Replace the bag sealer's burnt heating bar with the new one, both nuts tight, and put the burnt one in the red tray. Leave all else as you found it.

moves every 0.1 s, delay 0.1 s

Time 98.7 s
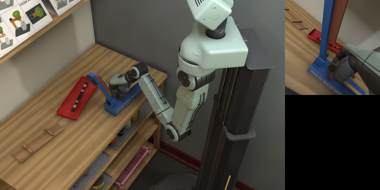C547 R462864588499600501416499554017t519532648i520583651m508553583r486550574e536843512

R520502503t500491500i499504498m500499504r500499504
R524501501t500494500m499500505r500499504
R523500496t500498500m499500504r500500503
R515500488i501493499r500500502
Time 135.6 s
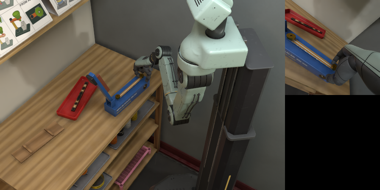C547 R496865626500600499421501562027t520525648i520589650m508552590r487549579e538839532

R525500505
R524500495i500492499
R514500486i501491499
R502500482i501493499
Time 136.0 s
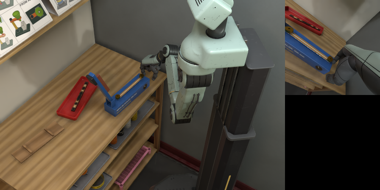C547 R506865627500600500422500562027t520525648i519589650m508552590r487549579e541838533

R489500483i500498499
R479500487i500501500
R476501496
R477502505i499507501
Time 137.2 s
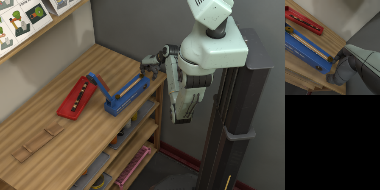C547 R506865627500600500422500562029t520524648i519592650m508552590r487549579e541838533

R489500483i500495500
R479501486
R475502495
R475501504i499505501
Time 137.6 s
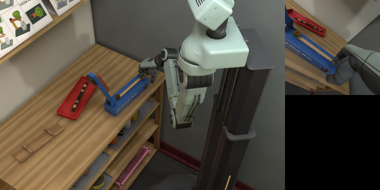C547 R501865620500600500422500563023t520524648i520581649m508552590r487549579e540840527

R485500514i499508501
R498500519i499506501
R512500517
R521499513
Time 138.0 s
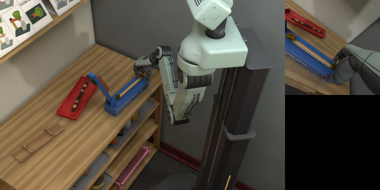C547 R496865626500600499422501562027t520525648i520590651m508552590r487549579e538839532

R525499505i500496499
R524500496i500492499
R514501486i501491498
R502500481i501494499
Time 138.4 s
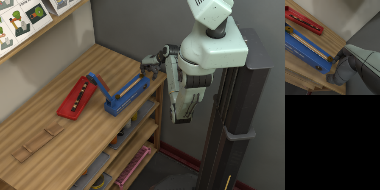C547 R506865627500600500422500562027t520524648i519589650m508552590r487549579e541838533

R489500483i500498500
R479500487
R475501496i500504501
R477501505i499507501
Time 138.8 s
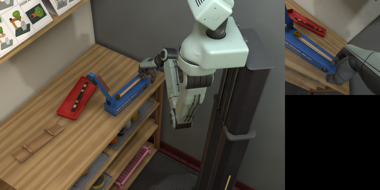C547 R500865620500600500422500562023t520524648i520582649m508552590r487549579e540840527

R486500514i499509501
R496500518i499507501
R503500517i499504500
R505500512
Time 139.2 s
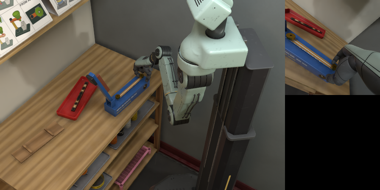C547 R496865626500600499422501562027t520525648i520590650m508552590r487549579e538839532

R503499506i499500500
Ri500498500
Ri500497500
hold
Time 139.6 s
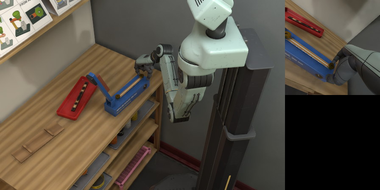C547 R497865628500600499422500562028t520524648i519590650m508552590r487549579e538838534

R500500500500499500500t500501500
R496500501500492500500t500499500
R493501503500485500500t500503500i500495500m500500499
R494501503500483500500t500508499i501491499m500500497r500500497
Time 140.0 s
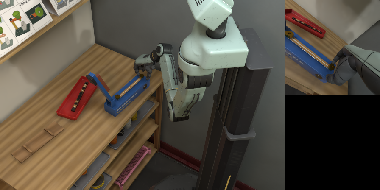C547 R496865629500600500417500555027t520525648i519589650m508552590r487549579e538837536

R496500502500482501500t500510499i501490498m500500496r500500496
R498499501500482501500t500500501i500499500m500500501r500500501
R500500500500483500500t500496501
R500500500500484500500t500501500i500497500m500500502r500500502
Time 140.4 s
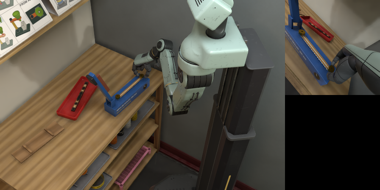C547 R494866629500600500405500531017t520530648i520582649m508552587r487549578e537834543

R500500500500485500500t500501500i499500500m500501501r500500501
R500499500500491500500t500505499i500497499
R501499500500497500500t500499500i500502500
Rm500500501
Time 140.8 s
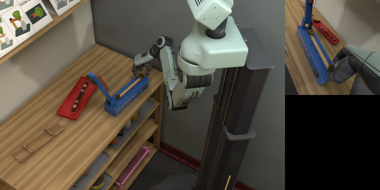C547 R494866629500600500401500513015t520532648i520581649m508552589r487549580e537831548

R500500500t500499501i500501501
Rt500504501i500498501
Ri500496500
Rt500506500i500494500
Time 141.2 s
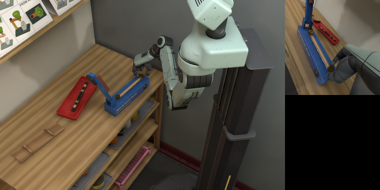C547 R494866630500600500401500513015t520533649i520581650m508552590r487549580e537831549

Ri501494500
Rt500505498i500497499m500500499r500500499
Rt501510497i501492497m500500497r500500497
Rt501515495i502487495m500499496r500500496
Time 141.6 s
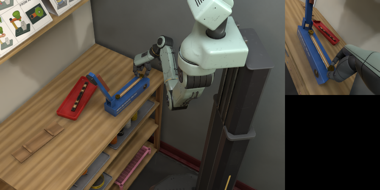C547 R494866630500600500401500513011t520535649i521578650m508552589r487549579e537831549

R500500499500502500500t501515496i502487496m500500496
R500499499500511500500m500500496r500500497
R500499500500521500500t502515496m500500496r500500497
R500499500500525500500m500500496r500500497
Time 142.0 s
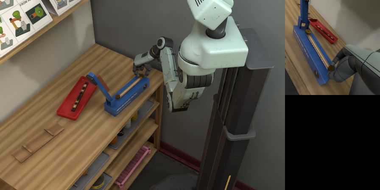C547 R494866630500600500403500525009t518536648i521577649m508552584r487549575e537832547

R500499500500526500500t504515496m500500496r500501497
R499500500500526500500
R499500499501526500500m500500496r500501497
R500499499501526500500
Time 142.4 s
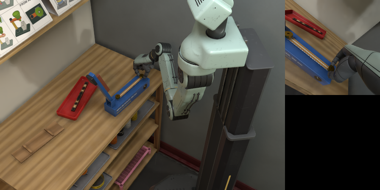C547 R494866630500600499420500560009t517537648i521576649m508552579r487550571e537837537

R499499500500524500500t506515496m500501498r500501497
R500500500500515499500
R500500500501505499500
hold
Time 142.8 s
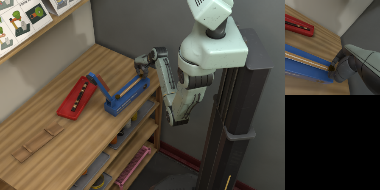C547 R494866629500600500440500580009t517537648i521576649m508553577r487551568e536839531

hold
Rt506511497i501491498m500501499r500501500
Rt502504499i500497499m500500499
Rt500499500i500501500m500499500r500499500
Rm500499501r500499500
Ri500501500
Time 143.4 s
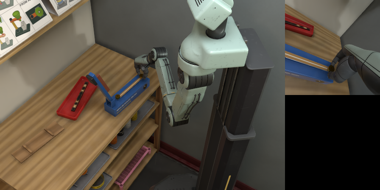C547 R494866630500600500440500580011t516535648i521577649m508553576r487551568e536839530

Rt501499500i500501500
Rt500497500i499503500
Rt501493500i499506500m500500504r500499503
Rt502494500m500500507r500499506
Rm500500507r500498507
Rt502499500m500500507r500499507
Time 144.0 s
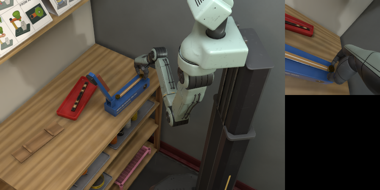C547 R494866630500600500440500580020t517529648i520583649m508553581r487549571e536839530

Rm500500503r500499506
Rm500500503r500500504
Rm500500503
hold
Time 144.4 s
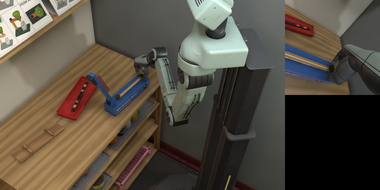C547 R494866629500600500440500580022t519528648i520585649m508552587r487548579e536839530

R500498500t500497500i499503500
R500490500t500493500i499507500
R500480499t500490500i499509500
R502469495500501500500t500489500i500510500
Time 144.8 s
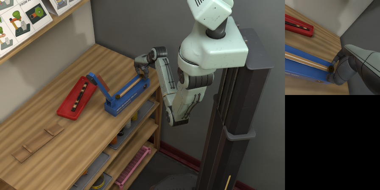C547 R494864630500600500440500580026t519525648i519588649m508552589r487548579e536839531

R504463490501503501500t500489500i500511500
R508463479502506502500t500491500i500509500
R513467467502509502500
R516472461503510502500
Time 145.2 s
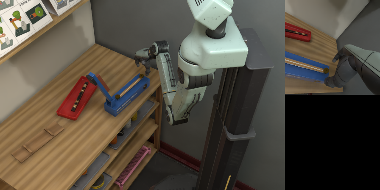C547 R496849625499600503444497583046t519512648i519601650m508552589r487548579e536839531

R515476461503510502500
R514480465502509501500
R512483471502507501500
R509487477501506501500
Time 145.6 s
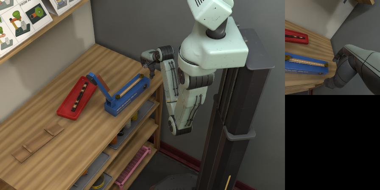C547 R502838608496600509458491590049t519509648i519603649m508552589r487548579e539842518

R507490482500505500500
R504495491
R501499497
R500500500500500500500
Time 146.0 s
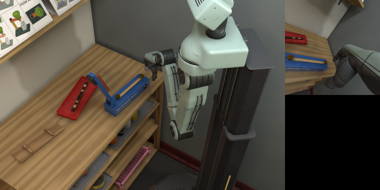C547 R505833601496599511464488593049t519509648i519603649m508552589r487548579e540843513

hold
hold
hold
hold
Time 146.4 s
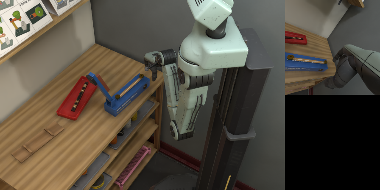C547 R505833601496599511464488593049t519509648i519603649m508552589r487548579e540843513

hold
hold
hold
hold
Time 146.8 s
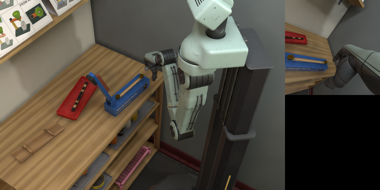C547 R505833601496599511464488593049t519509648i519603649m508552589r487548579e540843513

hold
hold
hold
hold
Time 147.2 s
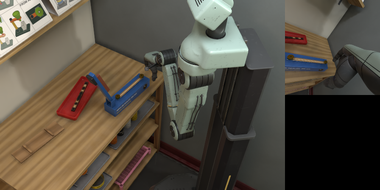C547 R505833601496599511464488593049t519509648i519603649m508552589r487548579e540843513

done
